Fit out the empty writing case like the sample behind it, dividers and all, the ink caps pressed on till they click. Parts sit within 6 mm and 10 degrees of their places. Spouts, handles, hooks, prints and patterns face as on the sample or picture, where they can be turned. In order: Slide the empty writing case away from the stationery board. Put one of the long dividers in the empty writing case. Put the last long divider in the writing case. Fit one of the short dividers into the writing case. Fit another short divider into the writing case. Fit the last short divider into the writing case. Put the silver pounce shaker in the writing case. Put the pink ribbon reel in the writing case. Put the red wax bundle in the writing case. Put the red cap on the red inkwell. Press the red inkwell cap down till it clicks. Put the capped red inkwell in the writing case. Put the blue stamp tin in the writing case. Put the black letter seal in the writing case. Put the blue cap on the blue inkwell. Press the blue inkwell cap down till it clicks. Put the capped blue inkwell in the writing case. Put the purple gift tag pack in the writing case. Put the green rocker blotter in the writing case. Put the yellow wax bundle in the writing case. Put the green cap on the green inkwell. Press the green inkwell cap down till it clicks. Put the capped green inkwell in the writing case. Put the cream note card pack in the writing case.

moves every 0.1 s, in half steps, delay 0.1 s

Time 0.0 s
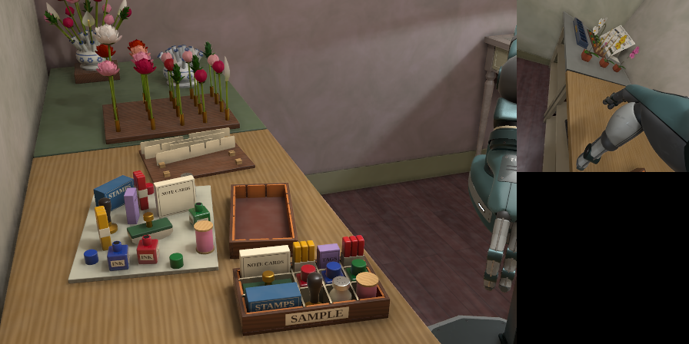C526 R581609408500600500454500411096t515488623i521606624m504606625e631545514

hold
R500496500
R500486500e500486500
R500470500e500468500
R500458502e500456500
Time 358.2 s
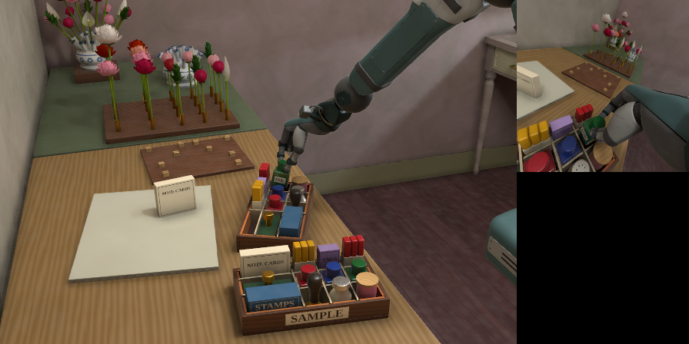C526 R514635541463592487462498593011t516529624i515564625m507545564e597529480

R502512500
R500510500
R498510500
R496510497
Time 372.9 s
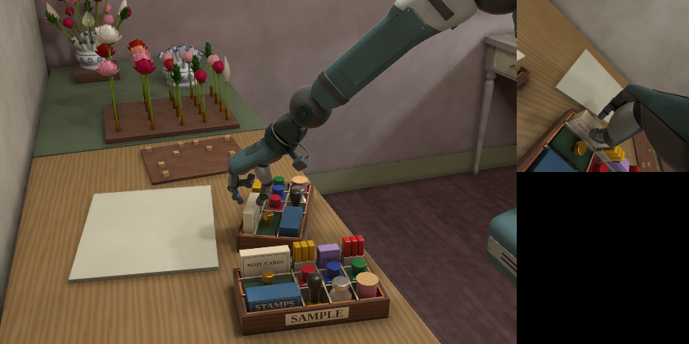C526 R495630499501598518401498515013t515528625i515566626m507545570e590526462

R500398500m500500502
R502398500
R502410500m499500502
R500426500
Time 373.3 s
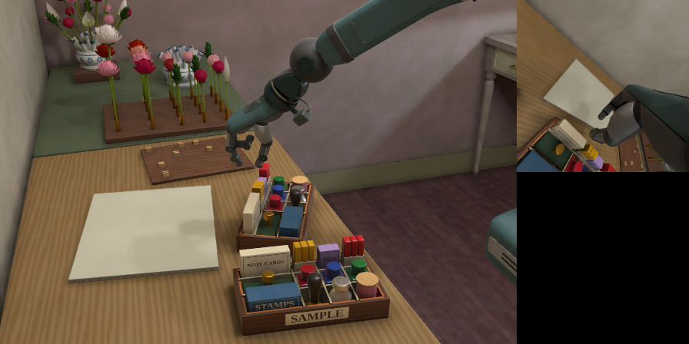C526 R495609499501598518401498515012t515528625i515566626m506544572e598519459

R500452500
R500478502m500499501
hold
hold
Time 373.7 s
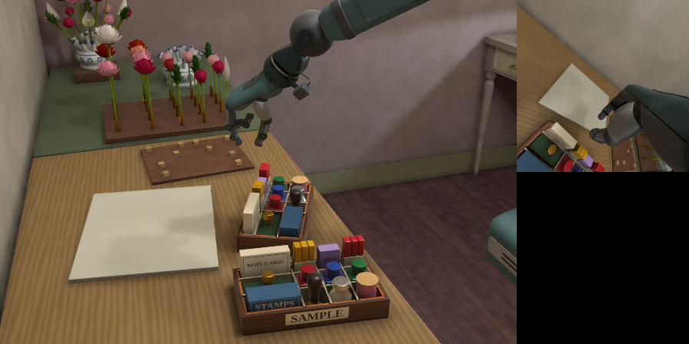C526 R495602499501598518401498515012t515528625i515566626m506543574e600518458

hold
Rt500489500i500511500
Rt500477500i500523500
Rt500467500i500532500
Rt500469498i500530497
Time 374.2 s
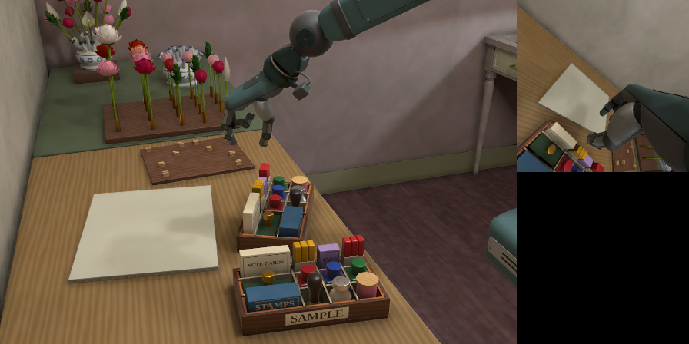C526 R495602499501598518401498515043t515507626i515587627m506543574e600518458

hold
hold
hold
hold
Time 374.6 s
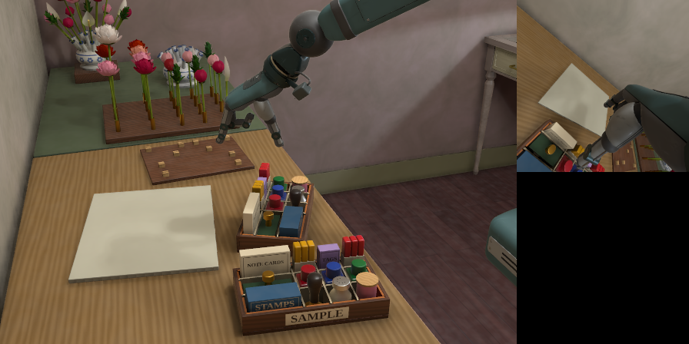C526 R495603499501598518401498515069t515488623i515601625m506543574e599518458

hold
hold
hold
hold
